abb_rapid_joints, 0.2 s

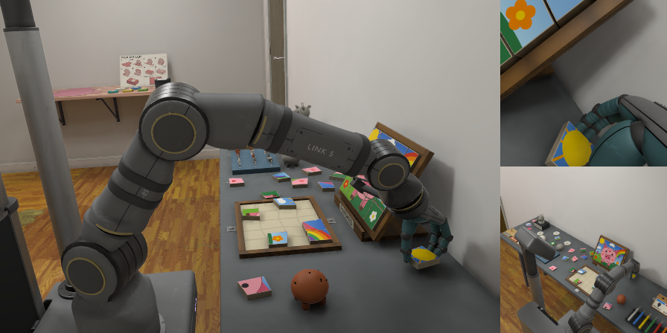R joints 19 26 21 89 0 30 -15, 598 19 31, 0 0 -100, 98 21 0, 42, tips 13 10 105, 20 64 105, 6 65 105. Torso joints 349. Base. Camera 262 -549 420, 6 94 -33, 100 -8 -5
MoveAbsJ [18.6,26.0,20.9,89.0,0.4,30.5,-15.2], vmax, fine, tool0;
g_MoveTo 42.3;
Set_thumb [12.8,9.7,104.5];
Set_index [20.2,64.3,105.4];
Set_middle [5.6,64.9,105.3];
Set_torso [348.8];
Set_base [0.0,0.0,0.0];

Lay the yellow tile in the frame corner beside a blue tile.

MoveAbsJ [22.8,19.3,26.1,89.1,5.6,38.3,-22.7], vmax, fine, tool0;
g_MoveTo 27.3;
Set_thumb [13.7,21.9,103.5];
Set_index [19.7,58.2,104.5];
Set_middle [5.3,58.7,104.1];
Set_base [0.1,0.1,0.0];
